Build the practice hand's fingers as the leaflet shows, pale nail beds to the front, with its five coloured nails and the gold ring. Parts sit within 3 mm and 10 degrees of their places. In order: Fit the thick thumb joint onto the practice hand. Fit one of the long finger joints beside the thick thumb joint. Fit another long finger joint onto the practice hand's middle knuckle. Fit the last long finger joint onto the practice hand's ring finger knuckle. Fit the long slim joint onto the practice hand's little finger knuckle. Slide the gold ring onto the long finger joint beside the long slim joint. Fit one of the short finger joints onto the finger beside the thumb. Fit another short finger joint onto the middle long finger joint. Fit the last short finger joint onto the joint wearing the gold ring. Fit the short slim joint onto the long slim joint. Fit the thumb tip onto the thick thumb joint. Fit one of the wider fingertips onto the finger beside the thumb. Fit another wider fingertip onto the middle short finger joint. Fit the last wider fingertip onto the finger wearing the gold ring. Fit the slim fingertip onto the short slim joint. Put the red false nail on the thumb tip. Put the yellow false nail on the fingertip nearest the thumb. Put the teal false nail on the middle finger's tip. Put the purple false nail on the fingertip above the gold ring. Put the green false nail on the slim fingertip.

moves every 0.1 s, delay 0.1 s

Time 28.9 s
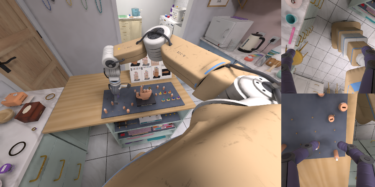C549 R455626346491600499504499400036t500473646i500526647e511534337 L396550236500600500576500565126t500575646i500426647e399482181 E460548

R459515480501504504500
R467513484501503503500
R476510488501502502500
R487505493
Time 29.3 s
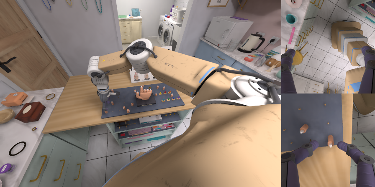C548 R441631339487599500499500400036t500473646i500526647e499541327 L396550236500600500576500565126t500575646i500426647e399482181 E460548

R496501497
R502499500500500501500
R503499500
R502500500t500504500i500495500
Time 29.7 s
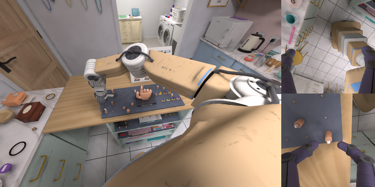C548 R439632339486599500499500400036t500473646i500526647e498541325 L396550236500600500576500565126t500575646i500426647e399482181 E460548

R500509499500499500500t500505500i500494500
R498520499500497500500i500494500
R497524499t500505500i500494500
R497523499500498501500t500505500i500494500
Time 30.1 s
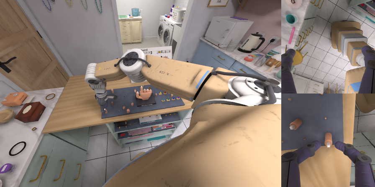C548 R438639339487599499501500400024t500479646i500519647e495547321 L396550236500600500576500565126t500575646i500426647e399482181 E460548

R499516499t500505500i500494500
R501510499t500504500i500494499
R502503499501500500500t500504500i500494499
R502500499t500501500i500497499
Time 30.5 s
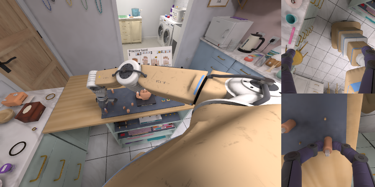C548 R437645338486599499503499400014t500484646i500514647e493552316 L396550236500600500576500565126t500575646i500426647e399482181 E460548

Rt500506498i500490496
Rt500511495i500483492
R503495500t500513494i500481491
R504490500i500481492
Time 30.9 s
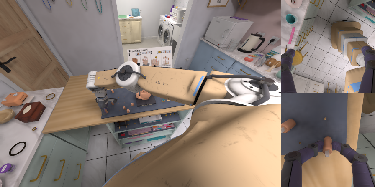C548 R436644339486599500503500400011t500485645i500513646e493552316 L396550236500600500576500565126t500575646i500426647e399482181 E460548

R510483502
R518478505
R528472510
R537467513
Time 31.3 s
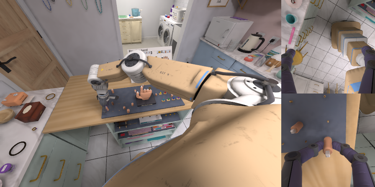C548 R442636341486599500502501400011t500485645i500513646e501544328 L396550236500600500576500565126t500575646i500426647e399482181 E460548

R542463515
R543464515
R544466515
R544467516499501499500
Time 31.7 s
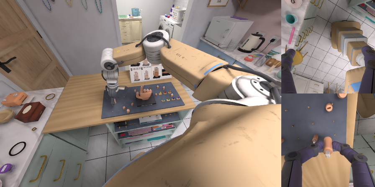C549 R459622348485599501503501400011t500485645i500513646e520533342 L396550236500600500576500565126t500575646i500426647e399482181 E460548

R544468517e539477513
R545468517
R547470517
R548472517
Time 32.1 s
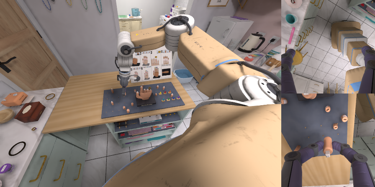C549 R477609355485599501502501400011t500485645i500513646e538524347 L396549236500600500576500565126t500575646i500426647e399481181 E460548

R549475518e542485502
R549479518e539483498
R545486517e535489497
R540495515e528499498
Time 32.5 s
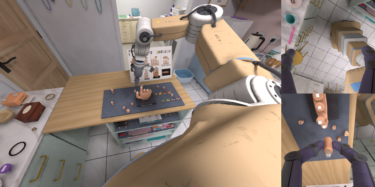C549 R496601363485599500502500400011t500485645i500513646e556519347 L396550236500600500576500565126t500575646i500426647e399482181 E460548

R530505511e521504499
R521513507
R512518503
R507520501
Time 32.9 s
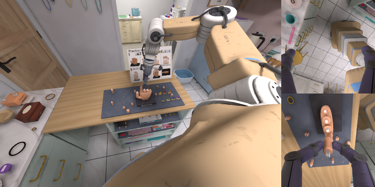C549 R505606367486599500502500400011t500485645i500513646e563522347 L396549236500600500576500565126t500575646i500426647e399482181 E460548

R503513500
hold
hold
hold
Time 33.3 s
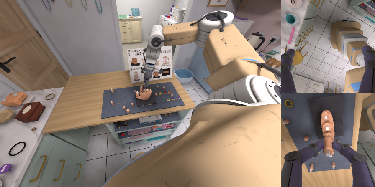C549 R506609367486599500502500400011t500485645i500513646e563523347 L396549236500600500576500565126t500575646i500426647e399482181 E460548

hold
hold
R499499498
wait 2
R500498499
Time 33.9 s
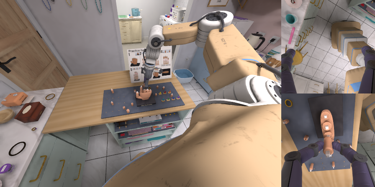C549 R506609367486599500502500400011t500485645i500513646e563523347 L396549236500600500576500565126t500575646i500426647e399481181 E460548

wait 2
R500500498
R500503498
R500504498
R500504498
R500504498
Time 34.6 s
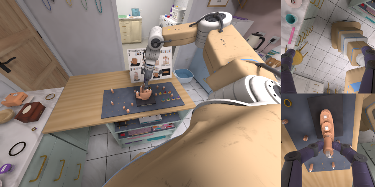C549 R506611367486599500502500400011t500485645i500513646e563524347 L396549236500600500576500565126t500575646i500426647e399481181 E460548

R500505498
R501505499
R501504499
R500502499
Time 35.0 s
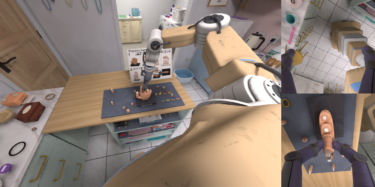C549 R506614367486599500502500400011t500485645i500513646e562526348 L396549236500600500576500565126t500575646i500426647e399481181 E460548

hold
hold
hold
Rt500506498i500490497
